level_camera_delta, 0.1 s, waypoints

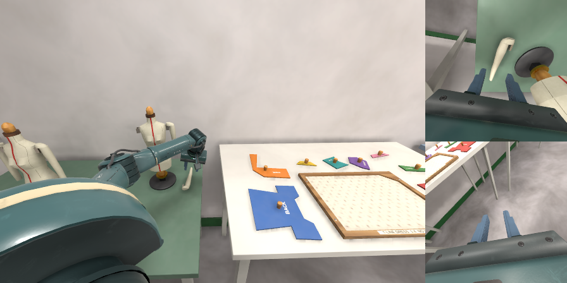R 540 421 -232, 60 58 55, 68 -1 -74, 32. L -103 508 647, -19 94 28, -98 -19 -3, 44. Base. Head 43 29. Camera 1325, 0 49 87, 100 0 0

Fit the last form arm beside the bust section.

R500500500500499500500 L498522505501501500500 B500500500 E497500
